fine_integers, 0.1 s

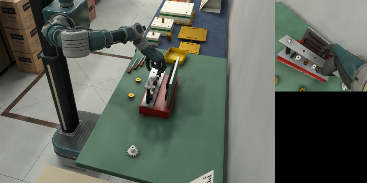R 542 -101 180, 1 -1 -100, 100 0 1, 42, tips 15 18 124, 24 75 125, 6 76 125, -10 40 66, -21 39 59. Base. Camera 733 -1131 918, -20 74 -65, 96 27 1
54151,-10141,17965,22185,22086,-9,4247,1474,1796,12438,2407,7536,12542,605,7550,12526,-965,4007,6610,-2122,3870,5927,0,0,0

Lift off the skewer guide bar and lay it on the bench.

54129,-10126,17886,22185,22066,9,4297,1485,1730,12437,2406,7488,12534,601,7554,12523,-981,4017,6547,-2094,3875,5938,1,3,3
